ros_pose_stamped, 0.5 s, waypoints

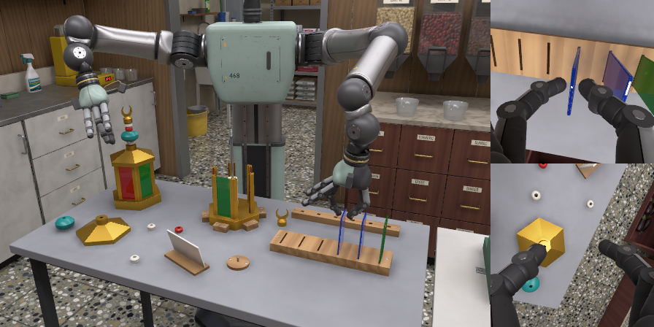R 521 -359 1135, 26 35 -90, 91 22 35, 53, tips 0 -36 145, 23 103 129, 0 35 147, -23 103 129. L 603 279 974, -14 -10 -99, 28 95 -13, 12, tips 0 16 145, 23 -103 129, 0 -14 147, -23 -99 132. Base. Camera 1613 141 1489, -93 -10 -36, -10 99 -2
right_pose: {position: {x: 0.5210, y: -0.3591, z: 1.1349}, orientation: {x: -0.582, y: -0.782, z: -0.223, w: 0.001}}
right_gripper: {position: 0.0529}
right_thumb: {thumb_x: 0.0000, thumb_y: -0.0360, thumb_z: 0.1448}
right_index: {index_x: 0.0230, index_y: 0.1025, index_z: 0.1293}
right_middle: {middle_x: 0.0000, middle_y: 0.0346, middle_z: 0.1467}
right_ring: {ring_x: -0.0230, ring_y: 0.1026, ring_z: 0.1293}
left_pose: {position: {x: 0.6033, y: 0.2790, z: 0.9738}, orientation: {x: -0.143, y: -0.986, z: 0.057, w: 0.061}}
left_gripper: {position: 0.0116}
left_thumb: {thumb_x: 0.0000, thumb_y: 0.0157, thumb_z: 0.1451}
left_index: {index_x: 0.0230, index_y: -0.1027, index_z: 0.1289}
left_middle: {middle_x: 0.0000, middle_y: -0.0137, middle_z: 0.1469}
left_ring: {ring_x: -0.0230, ring_y: -0.0995, ring_z: 0.1319}
base: {forward: 0.0000, left: 0.0000, turn_left: 0.000}

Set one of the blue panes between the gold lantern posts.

right_pose: {position: {x: 0.5208, y: -0.3591, z: 1.1350}, orientation: {x: -0.582, y: -0.782, z: -0.223, w: 0.001}}
right_gripper: {position: 0.0533}
right_thumb: {thumb_x: 0.0000, thumb_y: -0.0364, thumb_z: 0.1448}
right_index: {index_x: 0.0230, index_y: 0.1023, index_z: 0.1294}
right_middle: {middle_x: 0.0000, middle_y: 0.0342, middle_z: 0.1467}
right_ring: {ring_x: -0.0230, ring_y: 0.1023, ring_z: 0.1294}
left_pose: {position: {x: 0.6029, y: 0.2788, z: 0.9690}, orientation: {x: -0.143, y: -0.986, z: 0.058, w: 0.060}}
left_gripper: {position: 0.0000}
left_thumb: {thumb_x: 0.0000, thumb_y: 0.0044, thumb_z: 0.1433}
left_index: {index_x: 0.0230, index_y: -0.1017, index_z: 0.1300}
left_middle: {middle_x: 0.0000, middle_y: 0.0003, middle_z: 0.1438}
left_ring: {ring_x: -0.0230, ring_y: -0.1018, ring_z: 0.1296}
base: {forward: -0.0001, left: 0.0000, turn_left: 0.000}
